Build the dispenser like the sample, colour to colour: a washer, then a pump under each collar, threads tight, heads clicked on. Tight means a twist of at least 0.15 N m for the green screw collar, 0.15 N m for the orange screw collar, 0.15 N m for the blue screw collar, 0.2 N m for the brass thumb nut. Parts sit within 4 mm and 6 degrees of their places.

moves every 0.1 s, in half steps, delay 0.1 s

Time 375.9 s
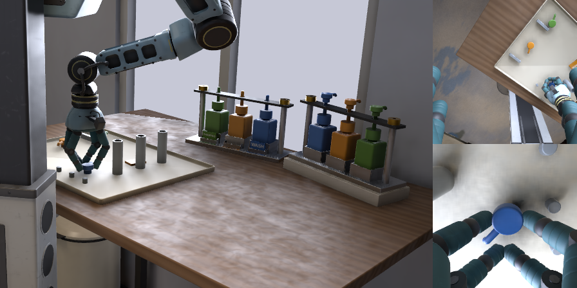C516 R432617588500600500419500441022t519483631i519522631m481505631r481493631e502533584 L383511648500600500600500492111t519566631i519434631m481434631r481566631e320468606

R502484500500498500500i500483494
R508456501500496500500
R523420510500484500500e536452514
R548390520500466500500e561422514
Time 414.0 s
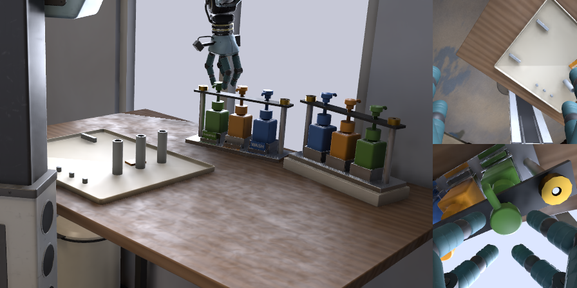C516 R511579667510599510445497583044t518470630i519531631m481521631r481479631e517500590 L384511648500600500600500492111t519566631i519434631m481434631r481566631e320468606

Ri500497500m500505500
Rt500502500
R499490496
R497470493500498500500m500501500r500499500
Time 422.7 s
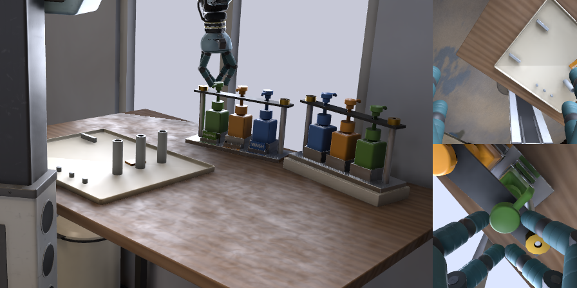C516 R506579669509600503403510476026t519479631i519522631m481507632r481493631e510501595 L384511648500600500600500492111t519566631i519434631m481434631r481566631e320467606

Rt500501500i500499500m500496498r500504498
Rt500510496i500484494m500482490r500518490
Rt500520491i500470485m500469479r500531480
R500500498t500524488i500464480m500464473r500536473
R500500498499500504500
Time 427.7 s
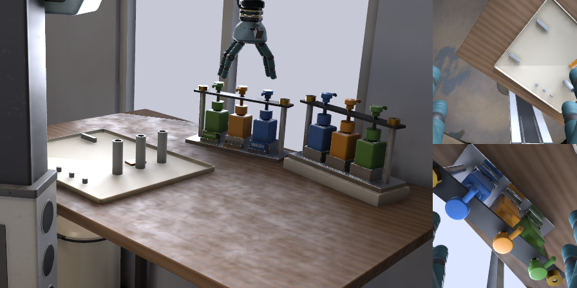C516 R525569646500600500404500473110t519437631i519564632m481563631r481436632e531495571 L384511648500600500600500492111t519566631i519434631m481434631r481566631e320468606

R429516464500400500500t500512500i500489500m500489500r500511500e506498489
R412522456500374500500t500511499i500490499m500490499r500510499e506498489
R401524450500358500500t500512495i500490499m500489499r500510499e506496489
R397528447500352500500t500512490i500490496m500489495r500510496
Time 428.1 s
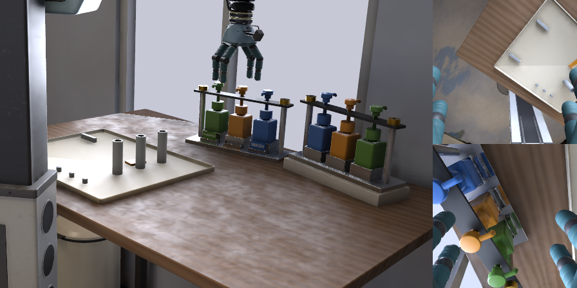C516 R515571641500600500429500430083t519452631i519551631m481550631r481449631e532495569 L384511648500600500600500492111t519566631i519434631m481434631r481566631e320467606

R395530445500350502500t500517483i500488488m500487487r500512488
R395532447500348502500t500508490i500483482m500484482r500517482
R395536447498348502500t500505494m500492490
R395540447498348500500t500503497i500495494m500495494r500505494
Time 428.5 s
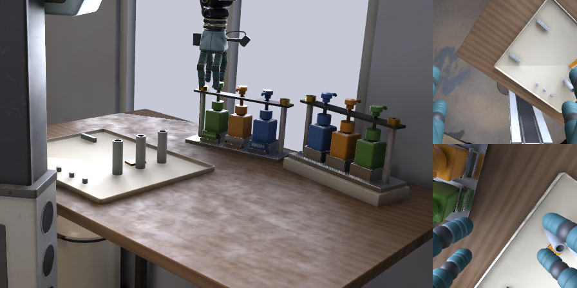C516 R499576633500600500503500400049t519468616i519534619m481533618r481466619e532496569 L384511648500600500600500492111t519566631i519434631m481434631r481566631e320468606

R395542447500348502500t500503498i500500501m500499499r500500501e483512530
R395546447500348502500t500508496i500492499m500489496r500508499e480510535
R395550447500348502500t500502500i500495498m500496499r500505498
R395556447500350502500t500506498i500488494m500490496r500512494
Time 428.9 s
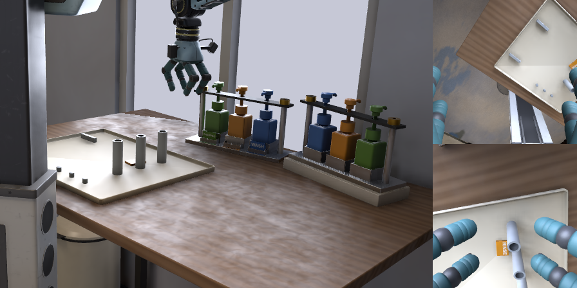C516 R482583625500600500577500436038t519474613i519528615m481527614r481472615e529498574 L384511648500600500600500492111t519566631i519434631m481434631r481566631e320468606

R395564445500350502500t500497500i500502498m500503499r500498498
R397574447500350502500
R403594448500356502500e442540562
R410608453500368502500e432546562
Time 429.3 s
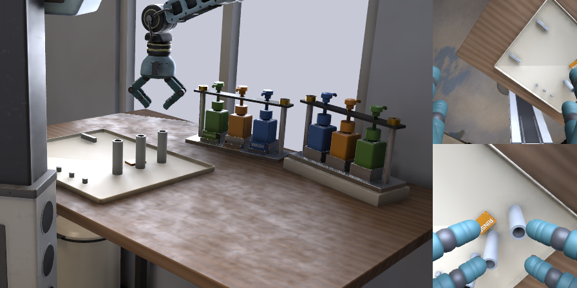C516 R466593617500600499599500513038t519472613i519526613m481527613r481474613e522504583 L384511648500600500600500492111t519566631i519434631m481434631r481566631e320468606

R433608465502400502500
R455594475502434502500
R478564486
hold
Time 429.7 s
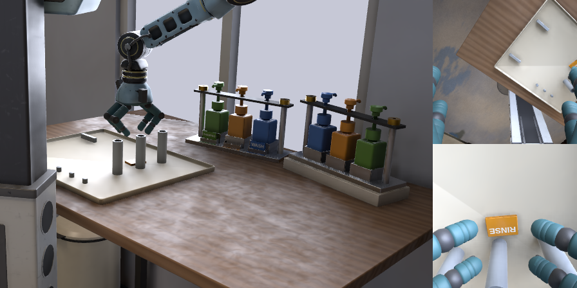C516 R455609612500600499578500562040t519472613i519528613m481529613r481472613e513511589 L383511648500600500600500492111t519566631i519434631m481434631r481566631e320468606

hold
hold
R500502498500500500500
hold
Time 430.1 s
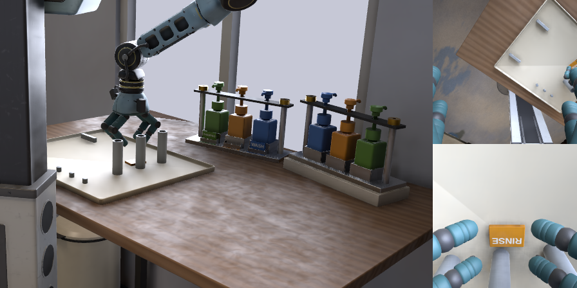C516 R455612611500600500576500565040t519472613i519528613m481529613r481472613e513512589 L383511648500600500600500492111t519566631i519434631m481434631r481566631e320468606

hold
R500520500
R500538502500502500500
R500554502
R500556502
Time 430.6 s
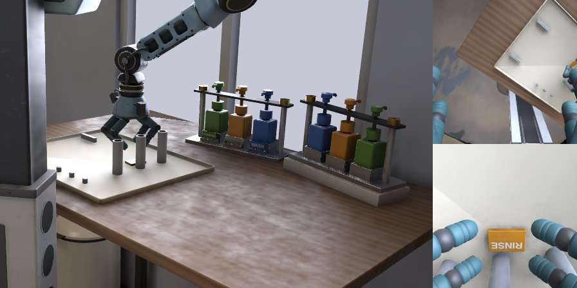C516 R455616611500600499577501564040t519472613i519528613m481529613r481472613e511514589 L383511648500600500600500492111t519566631i519434631m481434631r481566631e320468606

R500550500
R500538498
R500524498
hold
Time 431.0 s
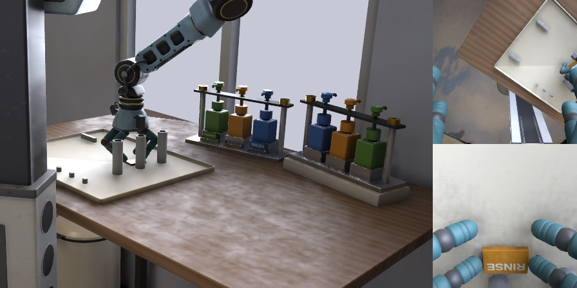C516 R455623612500600499577501564040t519472613i519528613m481529613r481472613e508518590 L383511648500600500600500492111t519566631i519434631m481434631r481566631e320468606

hold
hold
Rt500503497i500498497m500497497r500502497
hold
R500504498i500498497m500501500r500503497
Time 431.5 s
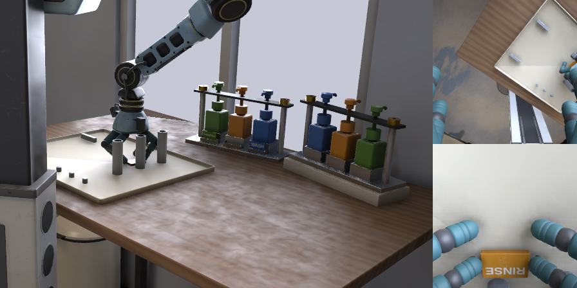C516 R455623612500600499577501564036t519474610i519527611m481527611r481473611e508518589 L383511648500600500600500492111t519566631i519434631m481434631r481566631e320468606

Rt500504498i500497498m500502501r500499501
Rt500504499i500496499
Rt500505500i500496500m500501501
Rt500505500i500495500
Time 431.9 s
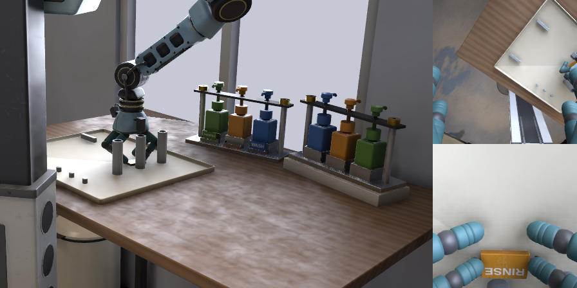C516 R455623612500600499577501564028t519478609i519523609m481528612r481473611e508518589 L383511648500600500600500492111t519566631i519434631m481434631r481566631e320468606

Rt500505500i500495500
Rt500505500i500495500
Rt500505500i500495500
Rt500505500i500495500
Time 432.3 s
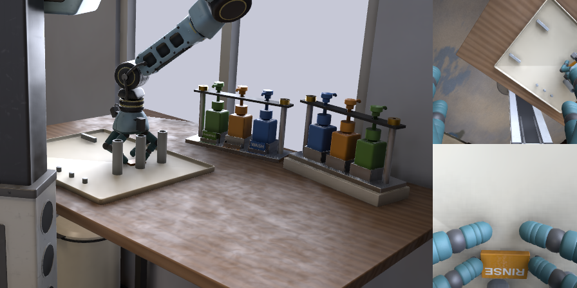C516 R455623612500600499577501564016t519485609i519517609m481528612r481473612e508518589 L383511648500600500600500492111t519566631i519434631m481434631r481566631e320468606

Rt500505500i500495500
Rt500505500i500495500
Rt500505500i500495500
Rt500505500i500495500
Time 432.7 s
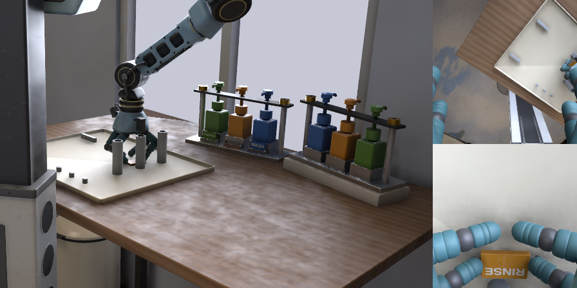C516 R455623612500600499577501564004t519491609i519512609m481528612r481473612e508518589 L383511648500600500600500492111t519566631i519434631m481434631r481566631e320468606

Rt500505500i500495500
Ri500495500
Rt500500499i500499500m500499500r500501500
Rt500500499i500498498m500496499r500503499
hold
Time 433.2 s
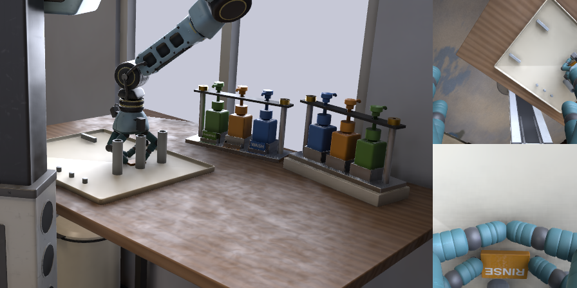C516 R455623612500600499577501564000t519494609i519507609m481527612r481473611e508518589 L383511648500600500600500492111t519566631i519434631m481434631r481566631e320468606

Rt500502498i500497497m500495498r500505498
Rt500501499i500499498m500498499r500503499
Ri500499499m500498499
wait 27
R500500498
R500492500
R496484501502498498500
R481480517502488498500t500501500i500498499m500498499
R462482533500474500500
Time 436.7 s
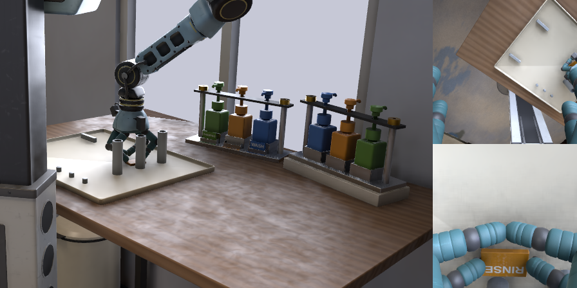C516 R455622612500600500577500564000t519494608i519508608m481525611r481476610e508518590 L383511648500600500600500492111t519566631i519434631m481434631r481566631e320468606

R441490543500444500500t500502500
R426498545500416500500t500502501i500497501m500498499r500502499
R417504540500388500500r500506499
R414506535500372500500t500501500m500498499r500506499
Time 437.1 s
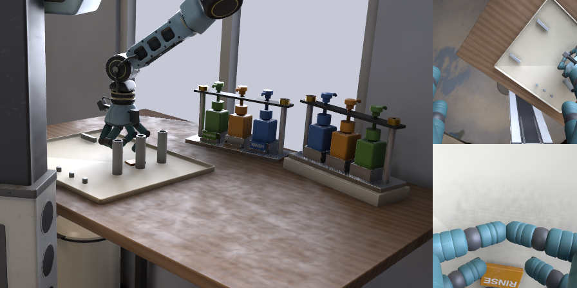C516 R446620618500600500553500585000t519495610i519507610m481524610r481477610e498517596 L383511648500600500600500492111t519566631i519434631m481434631r481566631e320468606

R421506528500380500500m500496499r500506499
R436506520502400502500m500494499r500505499
R460506512502434502500r500505500
Rm500495500r500505500
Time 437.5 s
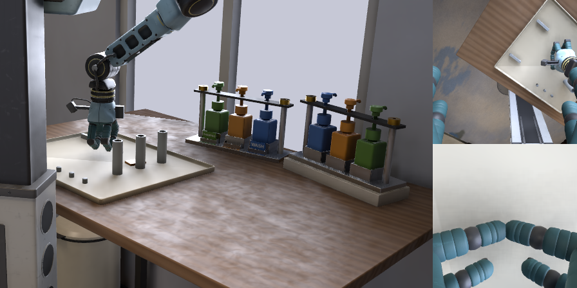C516 R434621623500600500493500600000t519494610i519507611m481520609r481484609e487518600 L383511648500600500600500492111t519566631i519434631m481434631r481566631e320467606

R494502501500486500500m500495500r500505500
Rm500495500r500505500
Rt500501499m500495500r500505500
Rm500495500r500505500
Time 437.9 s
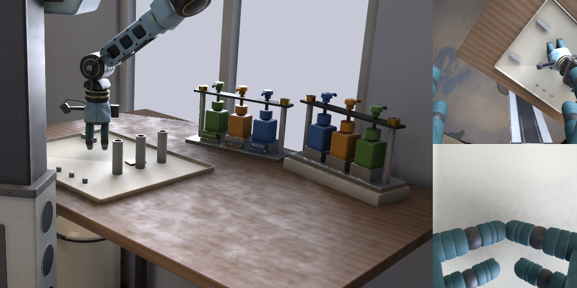C516 R432621624500600500483500599000t519494610i519507611m481514609r481489609e486518601 L383511648500600500600500492111t519566631i519434631m481434631r481566631e320468606

R502488498500504500500t500486499i500513498m500506500r500491500
R507466495500508500500t500477502i500522502m500516503r500480503
R524442488500532500500t500473507i500527507m500522508r500475508
R553424474500570500500i500519507e580444492
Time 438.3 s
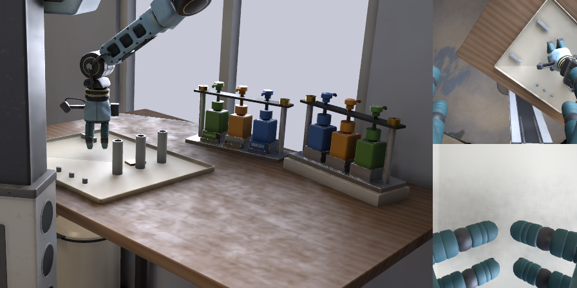C516 R432618623500600500486500599026t519478612i519520612m481521611r481480611e489515601 L383511648500600500600500492111t519566631i519434631m481434631r481566631e320468606

R579422460500608500500t500492504i500510504
R597424450500632500500
R595436448500632500500
R582450454500616500500
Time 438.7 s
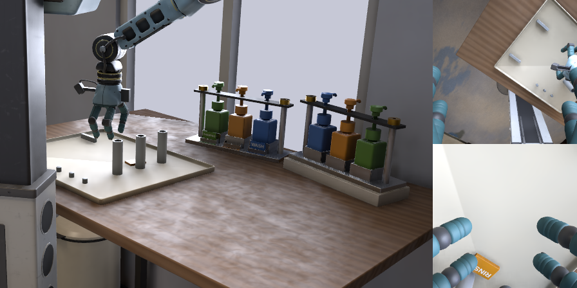C516 R444606618500600500540500592052t519466617i519534617m481534617r481466617e506507596 L383511648500600500600500492111t519566631i519434631m481434631r481566631e320468606

R560468467498586500500
R535482481498552500500
hold
hold
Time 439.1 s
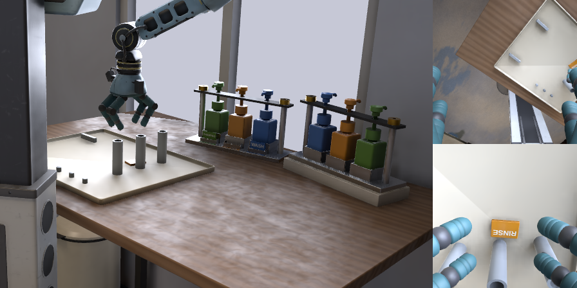C516 R453600613499600500576500565052t519466617i519534617m481534617r481466617e515506590 L384511648500600500600500492111t519566631i519434631m481434631r481566631e320468606

hold
hold
hold
Rt500495504i500505504m500505504r500495504
Rt500485511i500515511m500515511r500485511
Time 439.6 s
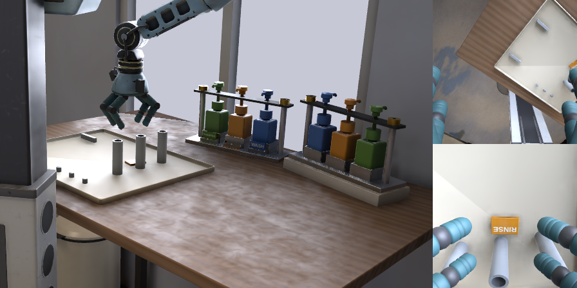C516 R454600613500600500577500563054t519465618i519535618m481535618r481465618e515506590 L383511648500600500600500492111t519566631i519434631m481434631r481566631e320468606

Rt500475513i500525513m500525513r500475513
Rt500476509i500526510m500526510r500474510
Rt500486504i500519504m500518504r500481504
Rt500493501
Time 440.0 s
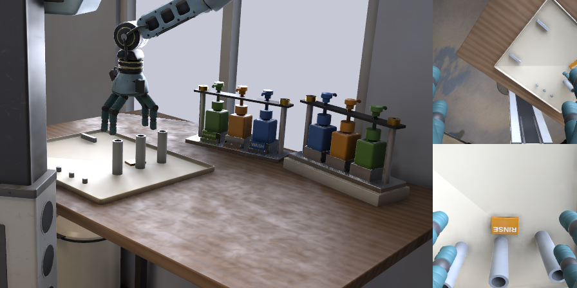C516 R454600613500600500577500563109t519437631i519563631m481563631r481437631e515506590 L383511648500600500600500492111t519566631i519434631m481434631r481566631e320468606

Rt500497500r500497500
Rm500501500
Rt500505499i500493500m500494500r500507500
Rt500512500i500487501m500488500r500512500
Rt500512500i500487500m500488500r500512500
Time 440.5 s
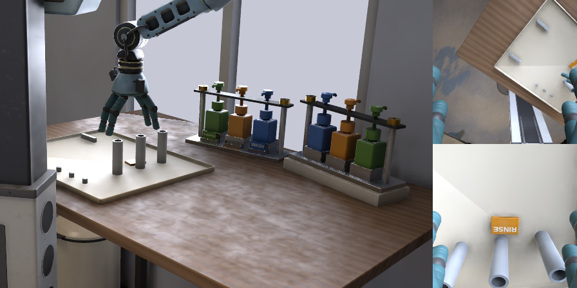C516 R454600613500600500577500563109t519438631i519563631m481563631r481437631e515506590 L383511648500600500600500492111t519566631i519434631m481434631r481566631e320468606

Rt500512500i500488500m500489500r500511500
Rt500511500i500489500m500489500r500511500
Rt500511500i500488500m500489500r500512500
Rt500511500i500488500m500489500r500511500
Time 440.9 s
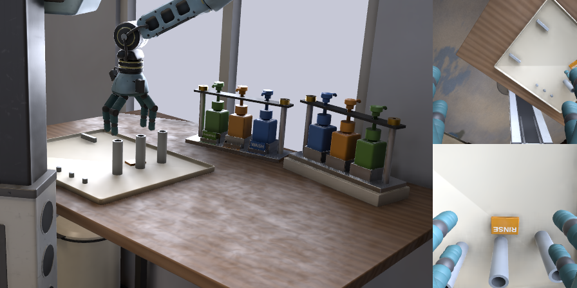C516 R454600613500600500577500563078t519453631i519548631m481549631r481451631e515506590 L383511648500600500600500492111t519566631i519434631m481434631r481566631e320468606

Rt500511500i500489500m500489500r500511500
Rt500502500i500497500m500497500r500503500
Rt500506499i500490499m500490499r500511499
Rt500502500i500498500m500498500r500502500
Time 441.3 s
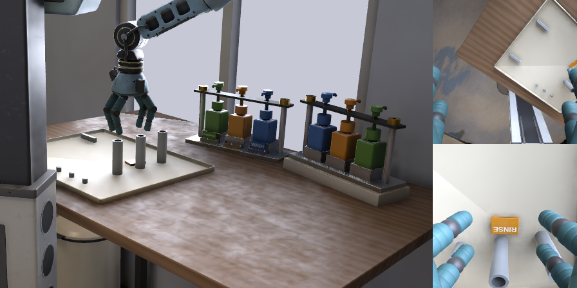C516 R454600613500600500577500563059t519463631i519538631m481539631r481461631e515506590 L383511648500600500600500492111t519566631i519434631m481434631r481566631e320468606

Rt500508499i500490499m500490499r500510499
R501504496t500500501i500501500m500499500r500500501
R503510492500502498500t500499500i500501500r500499500
R508520487500504498500
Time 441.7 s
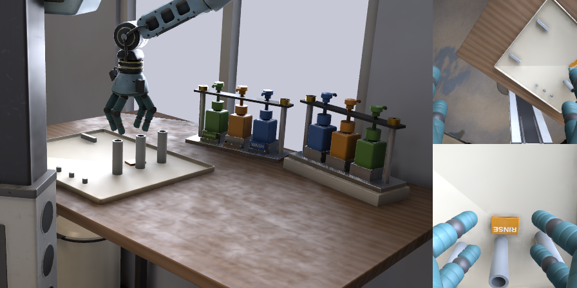C516 R454600613500600500577500563048t519467631i519532631m481533631r481467631e515506590 L383511648500600500600500492111t519566631i519434631m481434631r481566631e320468606

R508534485r500499500
R508550487500504500500
R506562491
R503566496
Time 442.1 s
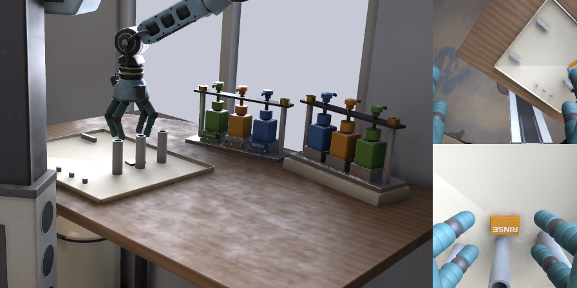C516 R455606611500600500579500562052t519466631i519534631m481534631r481466631e514509589 L383511648500600500600500492111t519566631i519434631m481434631r481566631e320468606

R500566498
R500560498
R500550498
R500538498
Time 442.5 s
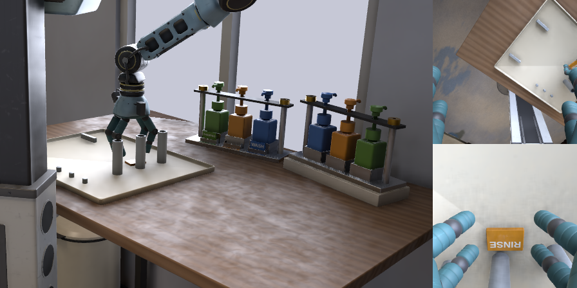C516 R455616611500600499579500561052t519466631i519534631m481534631r481466631e511514590 L383511648500600500600500492111t519566631i519434631m481434631r481566631e320468606

hold
R500512498
hold
hold
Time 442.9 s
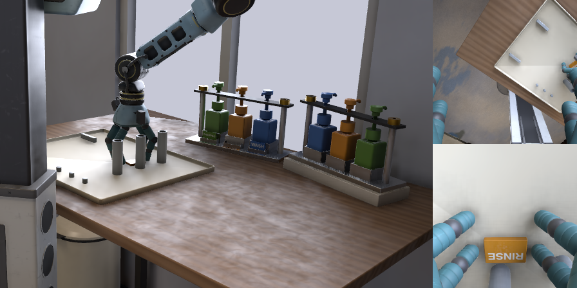C516 R455619611500600500579500561052t519466631i519534631m481534631r481466631e510516590 L383510648500600500600500492111t519566631i519434631m481434631r481566631e320468606

hold
Rm500501500r500499500
hold
hold
Ri500501501
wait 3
Rt500501500i500499500m500499500r500501500
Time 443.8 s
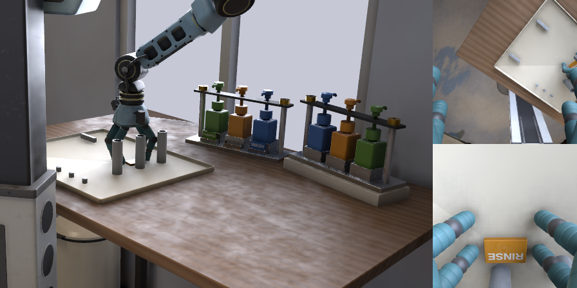C516 R455619611500600500579500562052t519466631i519534631m481534631r481466631e510516590 L383511648500600500600500492111t519566631i519434631m481434631r481566631e320468606

Rt500505500i500495500m500495500r500505500
hold
Rm500495500
Rt500505500m500495500r500505500
Rt500505500m500495500r500505500
Rt500505500i500499500m500495500r500505500
Rt500505500m500495500r500505500
Rt500505500m500495500r500505500
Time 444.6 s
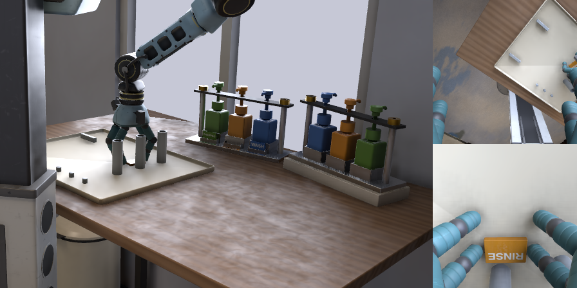C516 R455619611500600500579500562045t519472631i519533631m481530631r481471631e510516590 L383511648500600500600500492111t519566631i519434631m481434631r481566631e320468606

Rt500505500r500505500
Rt500501500i500498500m500498500r500502500
Rt500505499i500492499m500492499r500507499
Rt500506499i500491499m500490498r500508498
R502504498i500491499m500489498r500509498
R500498498t500504499i500494499m500488498r500510498
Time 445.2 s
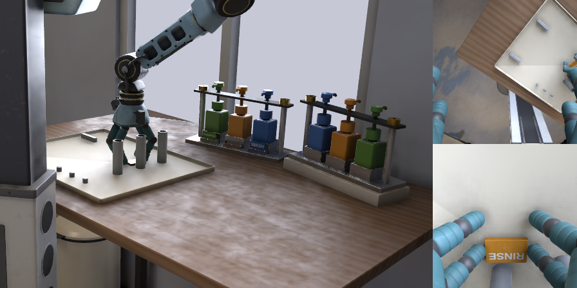C516 R455619611500600500579500562033t519477630i519526630m481529631r481473631e510516590 L383511648500600500600500492111t519566631i519434631m481434631r481566631e320468606

R498492500t500503499i500496499r500510498
R495484503
R491476509
R490478511t500504500i500496500m500492499r500507499
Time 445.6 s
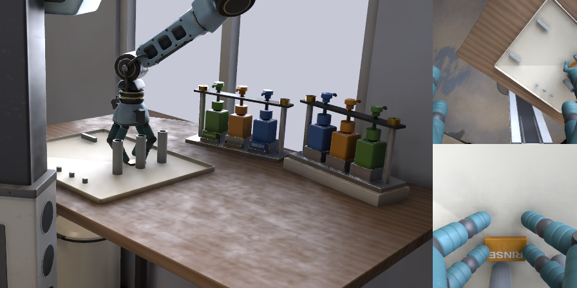C516 R455617612500600500579500562025t519480629i519522630m481521630r481481630e510515590 L384511648500600500600500492111t519566631i519434631m481434631r481566631e320468606

R491484509t500505500i500494499m500493499r500507499
Rt500502502i500498502m500499502r500500502e497490508
R498498500t500502502i500499502m500499502r500500502
Rt500502501i500499502m500499502r500501502
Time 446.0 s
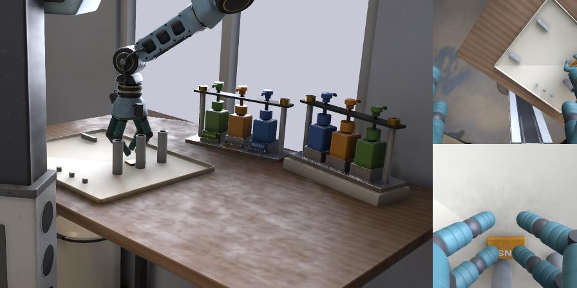C516 R454615613500600500579500561018t519484631i519518630m481515630r481485630e510513591 L383511648500600500600500492111t519566631i519434631m481434631r481566631e320468606

Rt500505500i500496501m500497501r500503501
Rt500505500i500495500m500495500r500504500
Rt500505500i500494500m500495500r500505500
Rt500505500i500494500m500495500r500505500
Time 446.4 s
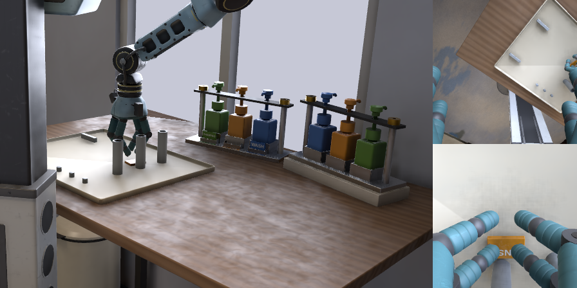C516 R454614613500600500579500561009t519489631i519515631m481512631r481488631e510513591 L383511648500600500600500492111t519566631i519434631m481434631r481566631e320468606

Rt500505500i500494500m500495500r500504500
Ri500496500
Rt500492503i500507503m500507503r500492503
Rt500476505i500527505m500528505r500472506
